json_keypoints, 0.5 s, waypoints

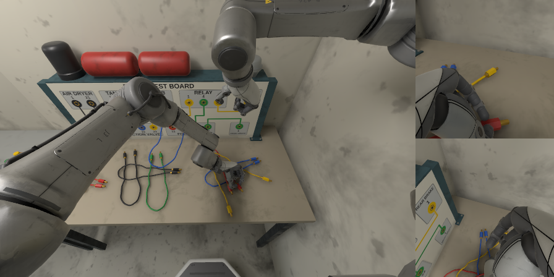R 556 -81 402, 44 36 -83, 0 -92 -40, 36, tips 13 14 126, 16 86 127, 7 47 80, -11 44 71. L 477 -145 14, -48 -32 -82, -57 82 2, 0, tips 18 -38 123, 20 -62 124, 7 -47 73, -11 -44 66. Base. Head -1 47. Camera 137 -2 702, 68 -1 -74, -1 -100 0
{"right": {"points": [503.7, -124.1, 501.0, 555.9, -55.4, 413.1, 556.2, -106.9, 390.9], "thumb": [13.4, 14.4, 125.9], "index": [16.0, 86.5, 127.3], "middle": [7.0, 47.0, 80.0], "ring": [-10.7, 43.9, 71.2]}, "left": {"points": [533.8, -106.9, 112.4, 470.9, -136.7, 14.1, 482.4, -153.1, 13.8], "thumb": [17.6, -38.3, 123.0], "index": [19.9, -62.1, 124.2], "middle": [7.2, -46.9, 73.5], "ring": [-10.7, -43.7, 65.7]}, "base": [0.0, 0.0, 0.000], "head": [-0.011, 0.821]}

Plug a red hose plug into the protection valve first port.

{"right": {"points": [502.6, -123.2, 502.1, 555.3, -55.1, 414.0, 555.2, -106.6, 391.9], "thumb": [13.4, 14.5, 125.9], "index": [16.0, 87.2, 127.1], "middle": [7.0, 47.0, 79.9]}, "left": {"points": [533.6, -105.8, 148.1, 471.0, -136.9, 50.0, 482.5, -153.3, 49.9], "thumb": [18.5, -49.8, 118.4], "index": [20.8, -51.5, 119.2], "middle": [7.2, -47.4, 68.4], "ring": [-10.7, -45.3, 60.6]}, "base": [0.0, 0.4, 0.000]}
